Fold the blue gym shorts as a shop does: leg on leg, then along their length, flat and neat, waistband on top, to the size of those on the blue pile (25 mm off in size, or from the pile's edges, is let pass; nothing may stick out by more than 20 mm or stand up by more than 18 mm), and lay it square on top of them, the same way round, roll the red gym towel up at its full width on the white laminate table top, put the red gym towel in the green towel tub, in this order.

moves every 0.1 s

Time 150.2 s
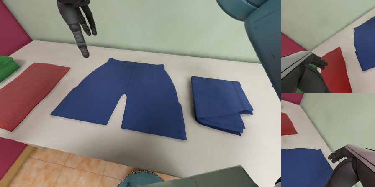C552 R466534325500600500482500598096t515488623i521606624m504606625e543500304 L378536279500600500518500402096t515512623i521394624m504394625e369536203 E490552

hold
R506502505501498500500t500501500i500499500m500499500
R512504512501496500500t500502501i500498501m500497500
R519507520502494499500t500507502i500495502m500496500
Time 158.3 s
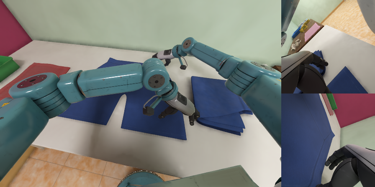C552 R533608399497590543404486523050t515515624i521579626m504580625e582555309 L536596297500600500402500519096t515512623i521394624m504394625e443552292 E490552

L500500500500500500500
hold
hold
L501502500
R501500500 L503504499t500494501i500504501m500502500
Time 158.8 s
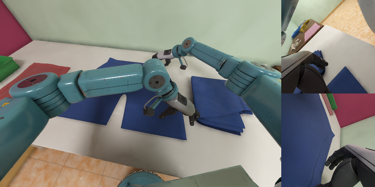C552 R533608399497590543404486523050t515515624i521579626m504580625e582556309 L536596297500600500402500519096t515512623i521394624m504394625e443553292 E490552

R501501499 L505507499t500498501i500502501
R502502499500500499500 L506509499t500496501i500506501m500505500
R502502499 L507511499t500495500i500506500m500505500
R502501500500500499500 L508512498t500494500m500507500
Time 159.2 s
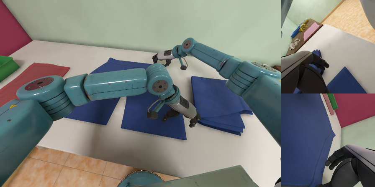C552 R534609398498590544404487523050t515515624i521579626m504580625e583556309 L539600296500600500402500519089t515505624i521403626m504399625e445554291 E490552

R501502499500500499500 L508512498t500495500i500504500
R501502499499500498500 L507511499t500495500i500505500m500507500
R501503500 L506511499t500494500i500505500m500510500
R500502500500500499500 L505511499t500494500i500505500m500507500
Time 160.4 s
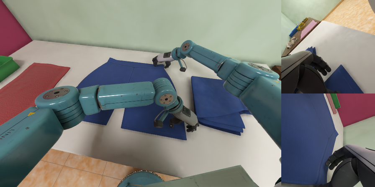C552 R534613398500590543403489523050t515515624i521579626m504580625e582557309 L544612295500600500402500519053t515487624i521419625m504418625e451561289 E490552

R501503500 L501504500t500488499i500508499m500506499
Lt500497500i500502500m500501500
R500501500 L500501500t500490499i500507500m500504500
Lt500506500i500497500m500499500
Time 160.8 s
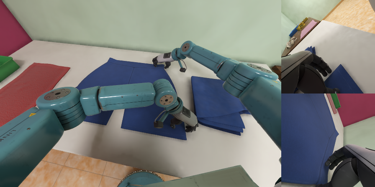C552 R535613398500590543403489523050t515515624i521579626m504580625e581557309 L544613295500600500402500519040t515479624i521425625m504422625e451562288 E490552

Li500497500
hold
hold
R500501500 L500501500
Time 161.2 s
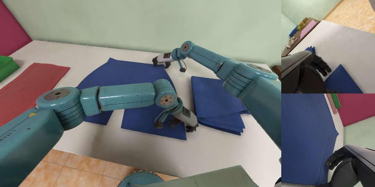C552 R535613398500590543403489523050t515515624i521579626m504580625e581557309 L544613295500600500402500519050t515486624i521421625m504421625e451562288 E490552

R500503501 L500503500
R500504502 L500504500
R500503502 L500503500
R500503501 L500503500
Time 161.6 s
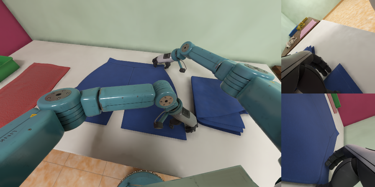C552 R535614399500590543403489523050t515515624i521579626m504580625e580558309 L544615295500600500402500519050t515486624i521421625m504421625e451562288 E490552

R500503501 L500504500
R500504501 L500504500
Rt501500500 L500504500
R501504501
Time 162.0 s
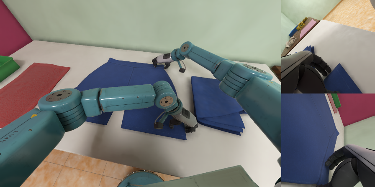C552 R534615399501590543403490523050t514514624i521579626m504580625e579558310 L545615295500600500402500519051t515486624i521421625m504421625e452563288 E490552

Rt502500500
Lt500499501
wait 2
R500504500500500500500t502503500i500498500m500499500 Lt501496500i500502500
R499504500499501499500t502509499i500494499m500497499 L498504501t501489499i500507500m500503500
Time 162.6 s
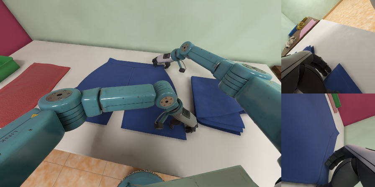C552 R535615399501590543403490523049t514515624i521579626m504579625e579558310 L544615295499600500402499518050t515486625i521421625m504421625e452563288 E490552

R497503501499501498500t502519497i500488498m500493498 L497503501t502479496i500513498m500506499
R496503501499501498500t504530493i500481496m500489498 L496503501t503467492i500520496m500511498
R497502501499501498500t504530491i500481495m500488498 L497502500t503468490i499519495m500512497
R498502501t502518495i500486497m500491499 L497501500t502481494m500510498
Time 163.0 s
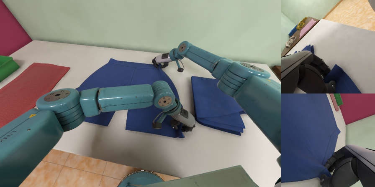C552 R533615399505591542403493525008t517541619i521561622m504568623e577557310 L543616295500600500402500518008t516458619i521440622m504431623e450563288 E490552

R498502502t500507499m500493499 L498502500t501495499i500505499m500507500
R497502502t499500501i500496500m500497500 L497502500t500501502i500502501m500503502
Rt499499502i500497501m500498501 L497503501t500504502i500501501
R497503501t499497502i500499501 L497504501t500505503
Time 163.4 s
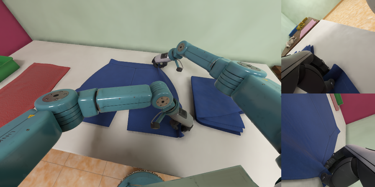C552 R532615400505591542403493525006t517540621i521559623m504563623e575557311 L542616296500600500402500519004t515458620i520441623m504437624e449563288 E490552

R497503502 L496504501t500505503i500500501
R497504502t499499501m500498501 L495503502t500505502i501499501m500500501
R497503501t500503499i500498500m500498500 L495504502t501500501i500502500m500502500
R497503501m500498500 L495504502t501497499i500505499m500503499
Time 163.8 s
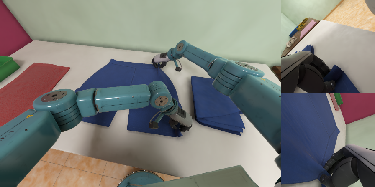C552 R531615401505591542403493525007t516537623i521557623m504562625e573557311 L541616296501600500402501519007t515460622i521440624m504437624e448564288 E490552

R497504501t501511496i500494498m500496498 L495504502t502490496i500510497m500506498
R497504501t502518493i499490497m500493498 L495503501t503484493i500513495m500507497
R497503501t503524490i499487495m500492497 L496503501t503480491i499516494m500507498
R497503501t503525489i499486494m500493497 L496503501t503480490i499516493m500506498
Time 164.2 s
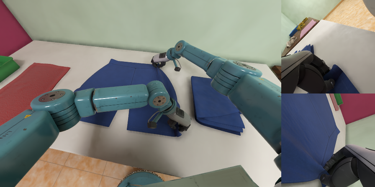C552 R530615401505591542404493525003t516539622i520556623m504558624e572557311 L540616296501600500402501519000t516457621i521442624m504443623e447564288 E490552

R497504501t503526488i500484493m500492497 Lt503479490i499517493m500507498
Lt503478489i499518492
Rt503527487i499483493 L498503501i498519492
Rm501491496 Lt503478489m501507497
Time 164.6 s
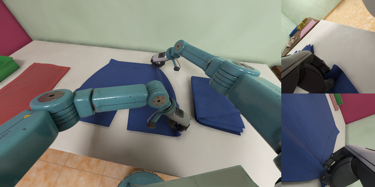C552 R529615401505591542404493526003t517539623i524555623m504558624e571556312 L539616296501600500402501519000t515457621i521442624m504444623e446564288 E490552

hold
Rt502528486 L499504502t505477489i501520492
R501505499m500491496 Lm500507497
Ri496483492
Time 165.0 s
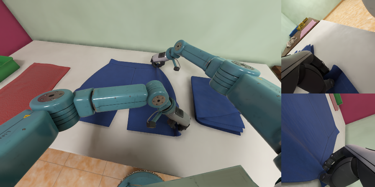C552 R529615401505591542404493526002t517539623i524555624m504557624e571556312 L539616296501600500402501519000t514457621i519442624m504444624e446564288 E490552

Lt504476488i500521491m500508496
Rt502529486i495484493
Rm501490496 Lt504476488
Lm501508497
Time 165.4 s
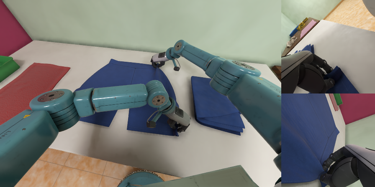C552 R529615401505591542404493525002t515538623i524554624m504557624e571556312 L539616296501600500402501518000t515457621i526445624m504444623e446564288 E490552

Ri495484493 Li494518492
Rt504530486i496483492 Lt504475488
R501504501i498482492 Lm501509496
Rm500491496 Li495519491
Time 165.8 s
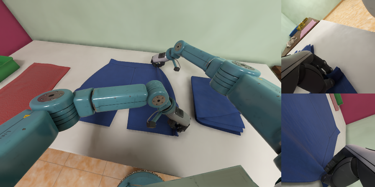C552 R529615401505591542403493525002t513539623i519555624m505556624e571557312 L539615296501600500402501519000t515456622i525445625m504445624e446564288 E490552

Lt504475487
Rt505530485i498481491m500490495
Li501521490
hold
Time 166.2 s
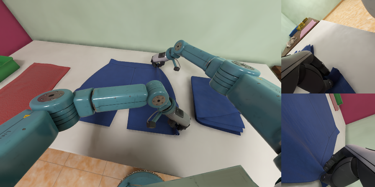C552 R529615401505591542404493525001t514539623i520555624m504556624e571557312 L539615296501600500402501519000t511456621i518444625m504443625e446564288 E490552

hold
hold
R500501500 L497501502
R499499501 L494496502
R497495501 L491489502501500501500
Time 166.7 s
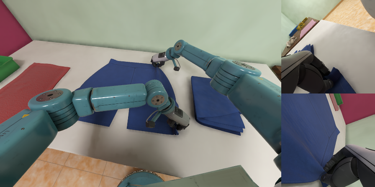C552 R529615401505591542403494525001t513539623i520555624m504556624e571556311 L538615296500600500402500519000t511456622i518444625m504443625e445563288 E490552

R495490500501499501500i500480491 L489482502
R495488500t505524490i500484494m501493497 L487478503
R494488501t504517494i500489496m501495498 L484476503499500499500
R492488501501500499500t503514496i500491497m500496499 L482476504499500498500
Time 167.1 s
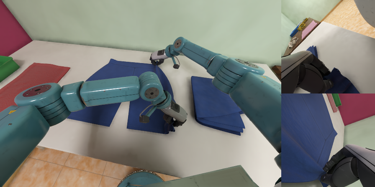C552 R527610401504590542403492525002t514538624i520555625m504556624e572555312 L532606297500600500402500519000t511456622i518444625m504443625e439559290 E490552

R491489501501500498500t503515495 L480476503499501496500
R492490501501499498500 L479477503499501496500
R492490501501499498500m501495498 L479477504499500496500
R492491501 L479478505499500496500
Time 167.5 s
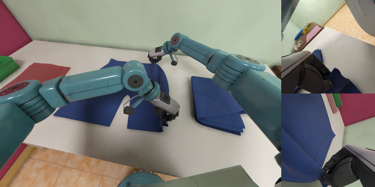C552 R523605401506590544403495524002t514538624i521555625m504556625e571552312 L524596299506600499402506519000t511456622i518444625m504443625e429556289 E490552

R491491501501500499500 L478479504499500496500e475493496
R491491501501500498500m500495498 L476480504499500496500e475493495
R491492501501499498500 L476481504498500496500e475495493
R491493501501499498500 L476482505499500496500
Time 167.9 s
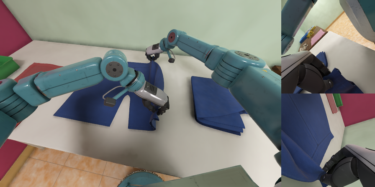C552 R520602402508589545403497523002t514538624i521555625m504556625e569550313 L514587300512599498403512519000t511456621i518444625m504443625e419554287 E490552

R492493502501500498500 L476483505499500495500
R492492501502500499500 L475484505499500495500
R491493500502500499500 L474485505498500494500
R492493501502500499500 L474486505498500494500
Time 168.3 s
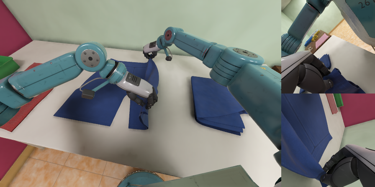C552 R516599402510588547403498523002t514538624i521555625m504555625e567548314 L504580302520598497404520518000t511456621i518444625m504443625e409554283 E490552

R491493501501500499500 L474487505498500494500
R492494501501500499500 L473487505499500494500
R492494501502500498500 L472487505499500494500
R492494500 L471488505499500494500
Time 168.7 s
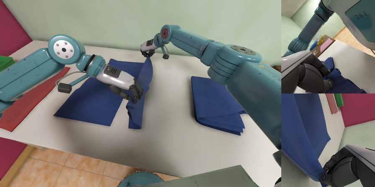C552 R513596403511586549403500523002t514538624i521555625m504555625e565546314 L493574304529596495406530518000t511456621i518444625m504443625e400555277 E490552

R491494500502500499500 L471489506498501494500
R492495501502500499500 L474491505498501494500e485500488
R494496501 L477492505499500495500
R496497500501500499500 L482494504499500497500
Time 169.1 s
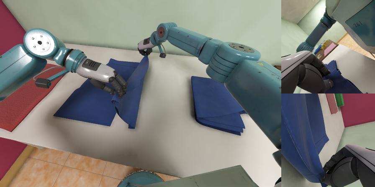C552 R509593403513585551403501523002t514538624i521555625m504555625e563545314 L482570306537593493409538518000t511456621i518444625m504443625e393556271 E490552

R497498500 L488496502499500498500
L494499501
hold
hold
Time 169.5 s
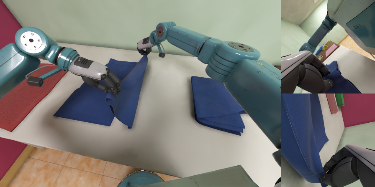C552 R509593403513585551403501523002t514538624i521555625m504555625e563544314 L478569307539592492410540517000t511456621i518444625m504443625e392556270 E490552

hold
hold
hold
hold
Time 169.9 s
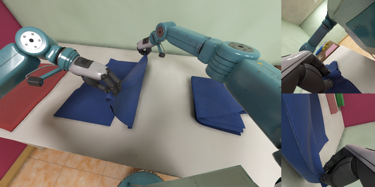C552 R509593403513585551403501523002t514538624i521555625m504555625e563544314 L479569307539592492410540517000t511456621i518444625m504443625e392556270 E490552

hold
hold
hold
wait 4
R501500500 L501500500 B500501500
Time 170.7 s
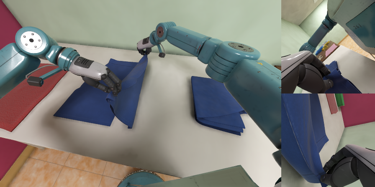C552 R509593403513585551403501523002t514538624i521555625m504555625e563544314 L479569307539592492410540517000t511456621i518444625m504443625e392556270 E490552

R502500500 L502500499 B501502500
R502500499 L502500499 B501503500
R503500499 L503500499 B501503500
R505500499 L504499499 B501504500
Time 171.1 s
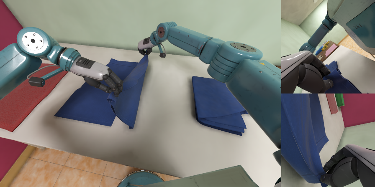C552 R510593403513585551403501523002t514538624i521555625m504555625e565544314 L480569307539592492410540517000t511456621i518444625m504443625e393556270 E490552

R506500499 L506499499 B502505500
R506501499 L506500499 B502505500
R506501499 L506501499 B503506500
R508500499e508496500 L507500498 B503507500
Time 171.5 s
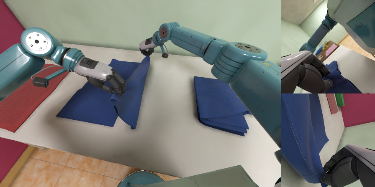C552 R512593402513585551403501523002t514538624i521555625m504555625e568545314 L482569306539592492410539517000t511456621i518444625m504443625e394556271 E490552

R508500499 L508500498 B503507500
R508499499 L509499498 B503508500
R510499498 L510499498 B503509500
R510500498 L509500498 B503509500
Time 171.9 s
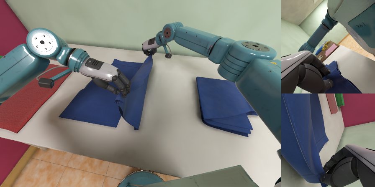C552 R516593401513585551403501523002t514538624i521555625m504555625e572544314 L486569306539592492410540517000t511456621i518444625m504443625e396556272 E490552

R511500498 L510500498 B504510500
R512500498 L512500498 B504511500
R513500498 L512500498 B504511500
R512500497 L512500497 B505511500
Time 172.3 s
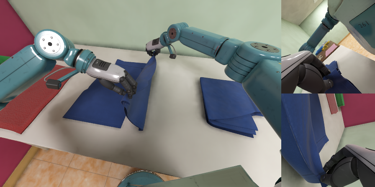C552 R522593401513585551403501523002t514538624i521555625m504555625e577544313 L491569305539592492410540517000t511456621i518444625m504443625e399557274 E490552

R514500497 L514499497 B505512500
R514501498 L514500497 B505513500
R514500497 L514500497 B505513500
R514500497 L514499497e506497505 B505513500
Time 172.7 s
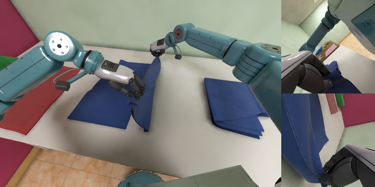C552 R527593399513585551403501523002t514538624i521555625m504555625e583544312 L497569304539592492410540517000t511456621i518444625m504443625e402557277 E490552

R515500497 L515499497e507496506 B505514500
R516500497 L516500496 B506515500
R516500497 L515500496 B506515500
R516500498 L516500497 B506515500
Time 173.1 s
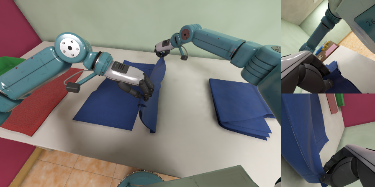C552 R534593398513585551403501523002t514538624i521555625m504555625e589544310 L504569302539592492410540518000t511456621i518444625m504443625e406556279 E490552

R517499497 L517500497 B506515500
R517499496 L517499497 B506515500
R517501497 L516499497 B506515500
R517501497 L517500496 B506516500
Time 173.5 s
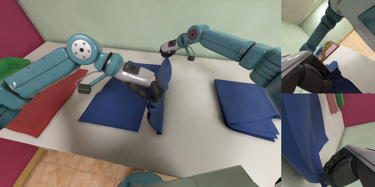C552 R541593397513585551403501523002t514538624i521555625m504555625e594545307 L511569301539592492410539518000t511456621i518444625m504443625e410556282 E490552

R517500497 L517500496 B506516500
R518500497 L517500497 B506516499
R518500496 L518500496 B506516499
R518500496e512497494 L518500496e511496506 B506516500
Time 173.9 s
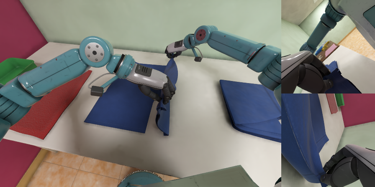C552 R549593395513585551403501523002t514538624i521555625m504555625e599545305 L519569299539592492410539518000t511456621i518444625m504443625e416556285 E490552

R517500497 L517499496 B506516501
R517500497 L517499497 B506516500
R518500497 L517500497 B506516500
R518500497 L518500496 B506516500
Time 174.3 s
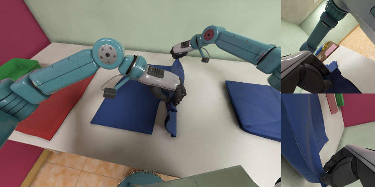C552 R555593394513585551403501523002t514538624i521555625m504555625e603545302 L525569298539592492410540518000t511456621i518444625m504443625e420554288 E490552

R517500497 L517500496 B506516500
R517500497 L516500497 B506515500
R517500497 L517500497 B506515500
R517500497 L517499497 B506515500
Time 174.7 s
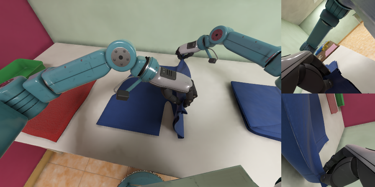C552 R564593393513585551403501523002t514538624i521555625m504555625e608545299 L534569297539592492410540518000t511456621i518444625m504443625e427554289 E490552

R516500496 L516499496 B506515500
R515500497 L515500496 B506515500
R515500497 L515500497 B505514500
R515500497 L515500497 B505513500
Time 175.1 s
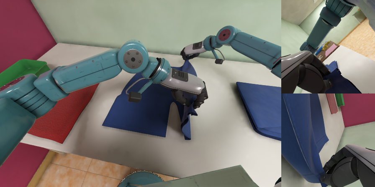C552 R570593391513585551403501523002t514538624i521555625m504555625e611545297 L540569295539592492410540517000t511456621i518444625m504443625e433553291 E490552

R515500497 L515500497e511495503 B505513500
R515500498 L514500497 B505513500
R513500498 L513499497 B505513500
R513500497 L512499497 B505512500
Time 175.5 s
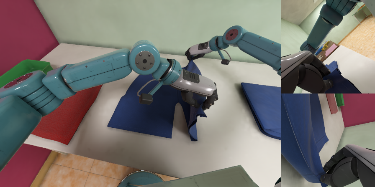C552 R576593390513585551403501523002t514538624i521555625m504555625e613545294 L546569294539592492410540518000t511456621i518444625m504443625e438551292 E490552

R513500497e505496496 L512500497 B504511499
R512500498 L512500498 B504511500
R512500498 L512499497 B504510500
R510500498 L510500498 B504509500
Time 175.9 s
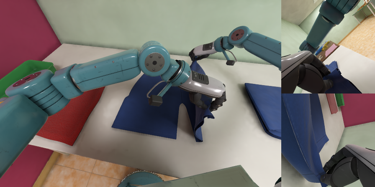C552 R581593389513585551403501523002t514538624i521555625m504555625e615545293 L551569293539592492410540518000t511456621i518444625m504443625e443551292 E490552

R510500499 L510500499 B504509500
R509500499 L509500498 B503509500
R507500498 L507499498 B503508500
R508500498 L507499498 B503507500
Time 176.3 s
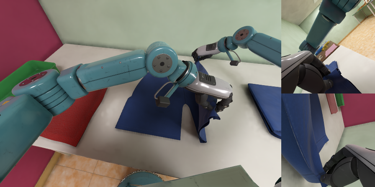C552 R585593388513585551403501523002t514538624i521555625m504555625e616545292 L555569292539592492410540518000t511456621i518444625m504443625e446551292 E490552

R508500499 L507500499 B502506500
R506500499 L507500499 B502505500
R505499499 L506500498 B502505500
R505500500 L504500499 B502504500
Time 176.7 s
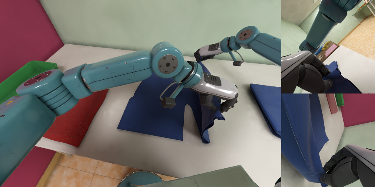C552 R587593388513585551403501523002t514538624i521555625m504555625e616545291 L557569292539592492410540518000t511456621i518444625m504443625e448550292 E490552

R504501500 L503500500 B501504500
R503500499 L503500499 B501503500
hold
R501500500 L501500499 B501501500
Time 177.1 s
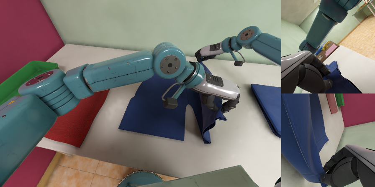C552 R589593388513585551403501523002t514538624i521555625m504555625e617545290 L558569292539592492410540518000t511456621i518444625m504443625e450550292 E490552

L501500500
hold
hold
hold
hold
